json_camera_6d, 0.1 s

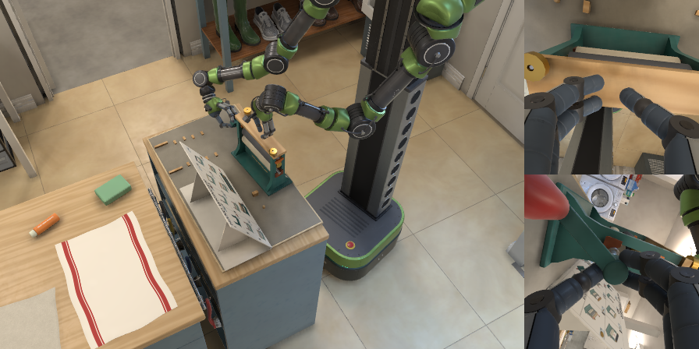R -126 -219 2205, 67 61 -42, 34 -76 -56, 12, tips 0 -14 144, 12 16 146, -12 15 146. L 2 -160 1957, 2 62 79, -58 -63 51, 16, tips 0 17 146, 12 -16 147, -12 -16 147. Base. Camera 2571, -2 -62 -79
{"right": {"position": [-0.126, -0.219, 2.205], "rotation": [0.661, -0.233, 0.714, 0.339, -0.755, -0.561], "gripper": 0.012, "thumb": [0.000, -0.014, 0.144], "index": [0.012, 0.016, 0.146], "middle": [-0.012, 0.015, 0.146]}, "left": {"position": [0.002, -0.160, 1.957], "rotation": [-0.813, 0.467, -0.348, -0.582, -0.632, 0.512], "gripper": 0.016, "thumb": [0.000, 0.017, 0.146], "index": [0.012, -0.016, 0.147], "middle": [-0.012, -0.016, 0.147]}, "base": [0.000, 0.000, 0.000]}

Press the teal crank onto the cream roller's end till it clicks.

{"right": {"position": [-0.126, -0.219, 2.205], "rotation": [0.660, -0.236, 0.714, 0.339, -0.754, -0.563], "gripper": 0.000, "thumb": [0.000, 0.008, 0.133], "index": [0.012, -0.003, 0.137], "middle": [-0.012, -0.004, 0.138]}, "left": {"position": [0.001, -0.157, 1.985], "rotation": [-0.822, 0.458, -0.338, -0.569, -0.641, 0.515], "gripper": 0.016, "thumb": [0.000, 0.017, 0.145], "index": [0.012, -0.015, 0.146], "middle": [-0.012, -0.016, 0.146]}, "base": [0.000, 0.000, 0.000]}
